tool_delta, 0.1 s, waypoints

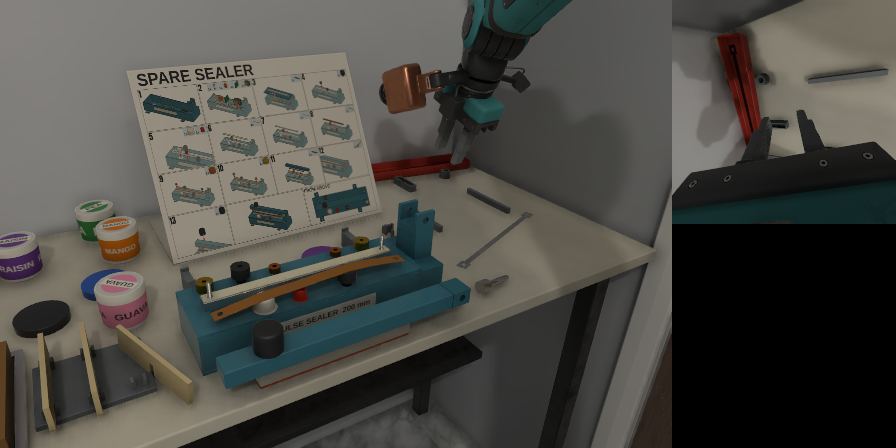R 201 296 887, -15 94 31, 49 35 -80, 36. Camera 379, 0 45 89, 100 0 0

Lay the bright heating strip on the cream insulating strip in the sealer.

R500546477486496489500
